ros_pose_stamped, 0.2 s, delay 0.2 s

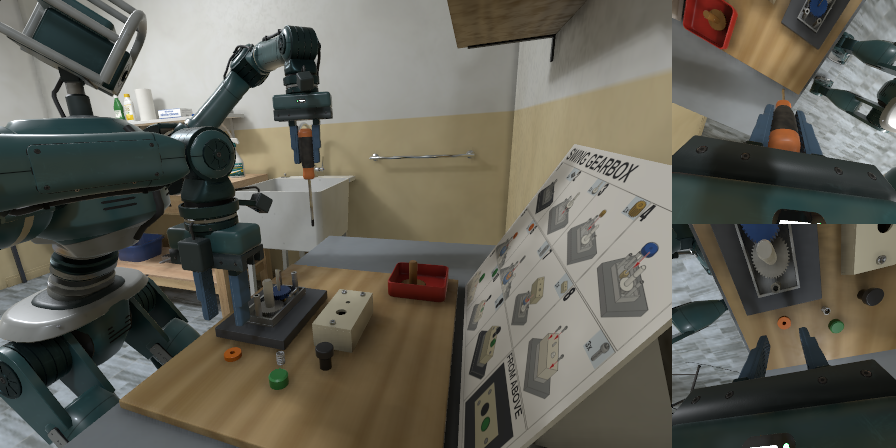R 402 -208 932, -1 0 -100, 99 -17 -1, 42. L 442 101 1109, 0 -2 -100, -99 -13 0, 29. Base. Camera 641 -580 1159, -20 94 -26, 98 20 -6
right_pose: {position: {x: 0.4019, y: -0.2081, z: 0.9323}, orientation: {x: -0.764, y: -0.645, z: 0.003, w: 0.002}}
right_gripper: {position: 0.0419}
left_pose: {position: {x: 0.4420, y: 0.1013, z: 1.1087}, orientation: {x: 0.752, y: -0.659, z: 0.007, w: 0.008}}
left_gripper: {position: 0.0288}
base: {forward: 0.0000, left: 0.0000, turn_left: 0.000}

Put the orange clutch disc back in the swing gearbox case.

right_pose: {position: {x: 0.4019, y: -0.2081, z: 0.9184}, orientation: {x: -0.764, y: -0.645, z: 0.003, w: 0.002}}
right_gripper: {position: 0.0359}
left_pose: {position: {x: 0.4419, y: 0.1012, z: 1.1091}, orientation: {x: 0.752, y: -0.659, z: 0.007, w: 0.008}}
left_gripper: {position: 0.0008}
base: {forward: 0.0000, left: -0.0001, turn_left: 0.000}
